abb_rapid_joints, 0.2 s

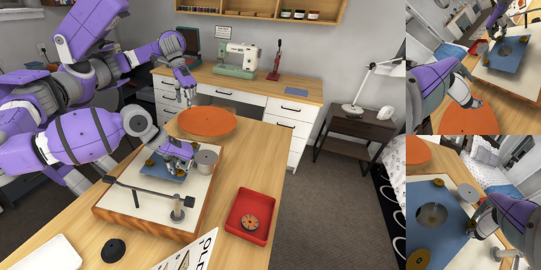R joints 126 60 -87 105 81 -62 23, 570 -210 969, -1 0 -100, 91 42 -1, 13, tips 15 27 124, 15 65 125, 6 45 63, -10 43 55. L joints 142 49 -88 119 87 -69 39, 486 79 1052, 0 0 -100, -82 57 0, 32, tips 16 -14 124, 15 -79 126, 6 -44 74, -10 -40 66. Torso joints 354. Base. Camera 741 -649 1423, -19 80 -56, 97 25 3
T_ROB_R: MoveAbsJ [126.3,60.1,-87.4,104.7,80.6,-61.5,22.9], vmax, fine, tool0;
T_ROB_R: g_MoveTo 12.8;
T_ROB_R: Set_thumb [15.0,27.1,124.2];
T_ROB_R: Set_index [15.1,65.3,124.9];
T_ROB_R: Set_middle [6.2,44.6,62.7];
T_ROB_R: Set_ring [-10.3,43.3,55.3];
T_ROB_L: MoveAbsJ [141.8,49.3,-88.3,118.7,87.4,-68.6,38.8], vmax, fine, tool0;
T_ROB_L: g_MoveTo 32.5;
T_ROB_L: Set_thumb [15.5,-13.7,124.5];
T_ROB_L: Set_index [15.5,-78.9,125.7];
T_ROB_L: Set_middle [6.0,-43.5,74.0];
T_ROB_L: Set_ring [-9.9,-40.0,65.8];
Set_torso [354.2];
Set_base [0.0,0.0,0.0];

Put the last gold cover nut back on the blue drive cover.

T_ROB_R: MoveAbsJ [126.3,60.1,-87.4,104.6,80.5,-61.5,22.9], vmax, fine, tool0;
T_ROB_R: g_MoveTo 17.0;
T_ROB_R: Set_thumb [14.9,24.7,124.3];
T_ROB_R: Set_index [15.0,67.6,124.9];
T_ROB_R: Set_ring [-10.3,42.9,55.6];
T_ROB_L: g_MoveTo 32.6;
T_ROB_L: Set_thumb [16.2,-13.8,124.4];
T_ROB_L: Set_index [15.5,-78.7,125.7];
T_ROB_L: Set_middle [5.8,-43.6,73.7];
T_ROB_L: Set_ring [-9.9,-40.2,65.5];
Set_base [0.1,0.0,0.0];
